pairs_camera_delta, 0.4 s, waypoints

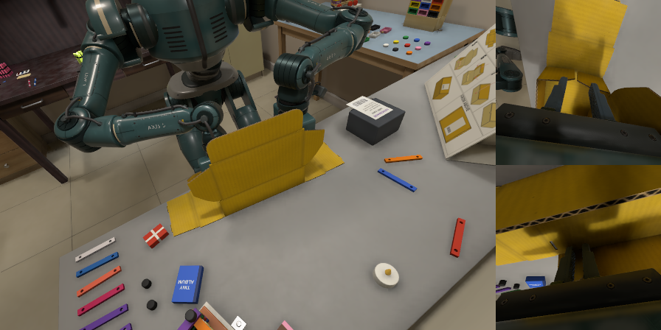R -29 81 583, 28 90 33, 92 -35 17, 14. L 118 -37 605, 14 71 69, 38 61 -70, 37. Base. Camera 1198, -14 -68 -72

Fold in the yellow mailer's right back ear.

R: position x=-5 y=-7 z=+1 rotation rx=+1.0 ry=-0.5 rz=+0.4 grip=+1 | L: position x=+3 y=+13 z=+18 rotation rx=+1.4 ry=-0.3 rz=+0.2 grip=+2 | base forward=+0 left=+0 turn_left=+0.0
